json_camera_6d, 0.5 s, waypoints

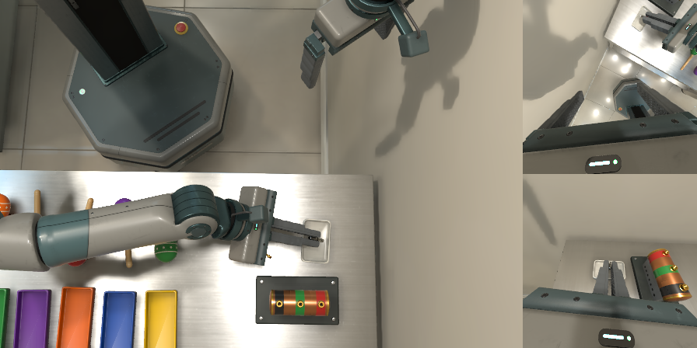R 95 122 909, 78 24 58, -17 97 -16, 7. L 128 -182 724, 0 17 99, -82 56 -10, 128. Camera 963, 0 -17 -99
{"right": {"position": [0.095, 0.122, 0.909], "rotation": [0.606, -0.024, -0.795, -0.174, 0.971, -0.163], "gripper": 0.007}, "left": {"position": [0.128, -0.182, 0.724], "rotation": [0.573, 0.808, -0.137, -0.819, 0.565, -0.098], "gripper": 0.128}}

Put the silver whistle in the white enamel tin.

{"right": {"position": [0.097, 0.126, 0.920], "rotation": [0.607, -0.024, -0.794, -0.175, 0.971, -0.163], "gripper": 0.000}, "left": {"position": [0.128, -0.182, 0.724], "rotation": [0.573, 0.808, -0.138, -0.819, 0.565, -0.098], "gripper": 0.128}}
